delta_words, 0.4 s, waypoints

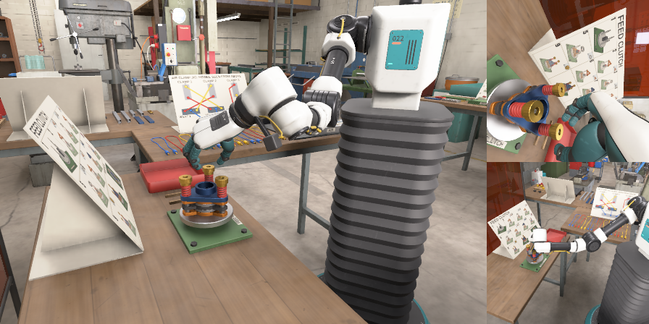R -76 232 678, -16 80 58, -96 0 -27, 36, tips 15 21 124, 24 72 125, 6 73 125, -10 40 66, -22 39 60. Base. Camera 373, 0 33 95, 100 -1 0

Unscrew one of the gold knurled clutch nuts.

R down 16 tipaway 1 ccw 1 open 1t500500500i500500500m500500500r500500500l500500500 B500500500
